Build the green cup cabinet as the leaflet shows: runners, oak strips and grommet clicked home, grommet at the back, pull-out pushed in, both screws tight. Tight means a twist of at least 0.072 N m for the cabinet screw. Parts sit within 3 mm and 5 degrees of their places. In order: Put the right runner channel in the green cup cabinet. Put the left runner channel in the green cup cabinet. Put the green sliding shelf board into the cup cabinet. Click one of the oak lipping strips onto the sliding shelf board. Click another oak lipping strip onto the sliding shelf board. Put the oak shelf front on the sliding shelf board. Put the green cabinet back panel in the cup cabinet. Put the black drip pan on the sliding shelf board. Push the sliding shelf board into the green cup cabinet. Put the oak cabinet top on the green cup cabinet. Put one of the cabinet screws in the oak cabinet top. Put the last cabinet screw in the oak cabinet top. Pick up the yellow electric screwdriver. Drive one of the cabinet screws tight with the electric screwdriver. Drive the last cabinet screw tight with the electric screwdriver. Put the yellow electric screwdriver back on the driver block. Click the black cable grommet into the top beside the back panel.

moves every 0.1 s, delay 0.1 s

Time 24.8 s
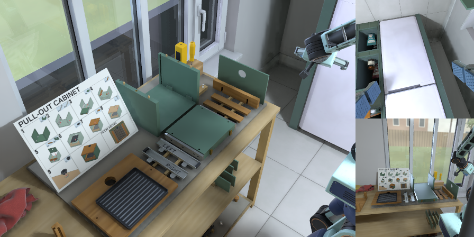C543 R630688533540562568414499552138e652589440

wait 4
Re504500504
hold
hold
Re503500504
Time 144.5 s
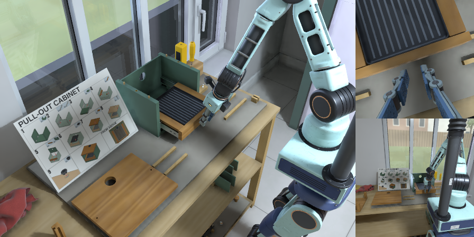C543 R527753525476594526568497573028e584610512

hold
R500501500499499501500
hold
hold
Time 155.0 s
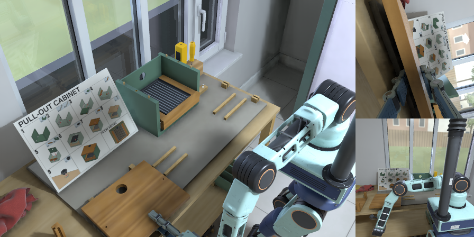C543 R476768417427499569502400500026e548692406

hold
R500502500
hold
hold
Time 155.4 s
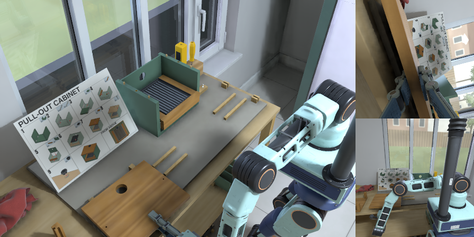C543 R476768417427498569502400499018e548692406

hold
R500498500
R499493501
R497484504500500500500
R493474507501500500500
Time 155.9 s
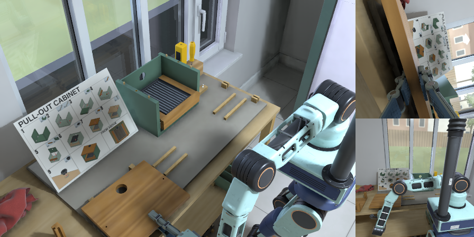C543 R476767418427500568501400500018e548691406

R488468515503501500500
R484462523506502500500
R482461529508502499500
R481461532508501499500
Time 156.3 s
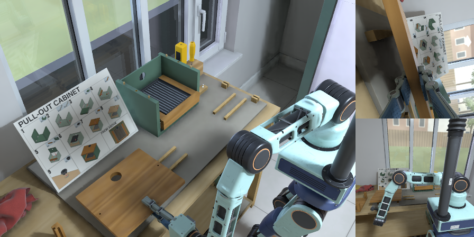C543 R471754425427501569496400497018e544677410

R482463534507501500500
R483464535506501501500
R487466538504500503500
R491468541502499506500
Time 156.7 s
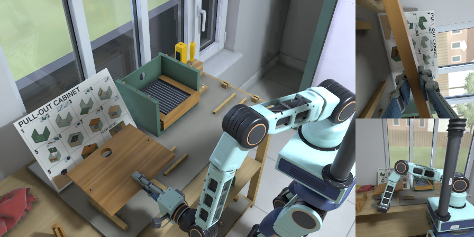C543 R463739440427500568492401491018e541662419

R495469543500498508500
R496470543499498509500
R497470544499498509500
R497471545499499510500
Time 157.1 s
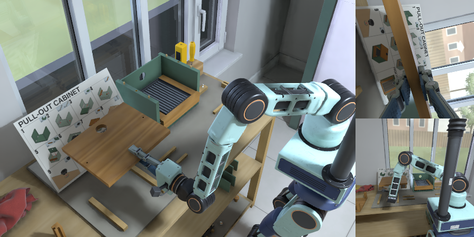C543 R460726459424496564501400494018e540648428

R501474546499500510500
R507479546500502510500
R515486546501505510500
R520491546501507511500
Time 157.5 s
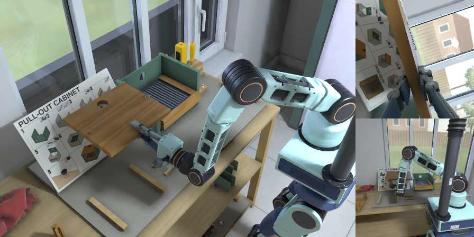C543 R462717479424489564512401498018e540640437

R523495546501507510500
R525495548501508510500e490512518
R525495548502508510500e490513520
R525495548502508510500
